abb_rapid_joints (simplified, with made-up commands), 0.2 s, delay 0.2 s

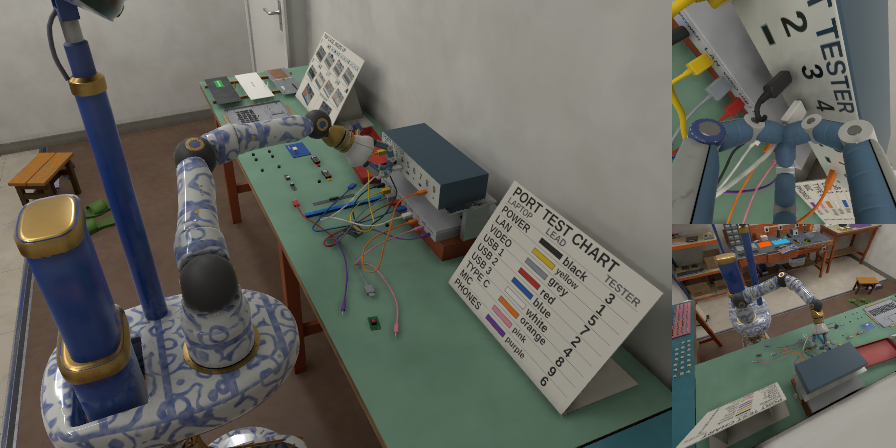R joints -89 71 -85 84 51 39 75, 613 357 977, 77 -13 -62, 28 -81 51, 0, tips 0 -8 134, 5 3 132, -7 6 134. Torso joints 474. Base. Camera 28 -838 1722, 27 77 -57, 94 -35 -3
MoveAbsJ [-89.2,71.5,-84.9,84.1,50.6,38.6,75.3], v10, fine, tool0;
g_MoveTo 0.0;
Set_thumb [0.0,-7.8,133.8];
Set_index [4.9,3.1,132.5];
Set_middle [-7.2,5.6,134.3];
Set_torso [474.3];
Set_base [0.0,0.0,0.0];

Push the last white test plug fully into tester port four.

MoveAbsJ [-88.5,72.0,-85.1,83.0,50.4,39.3,76.3], v30, fine, tool0;
g_MoveTo 20.2;
Set_thumb [0.0,12.0,115.6];
Set_index [-19.1,-10.9,106.5];
Set_middle [17.9,-10.4,105.3];
Set_base [-0.2,0.0,0.0];
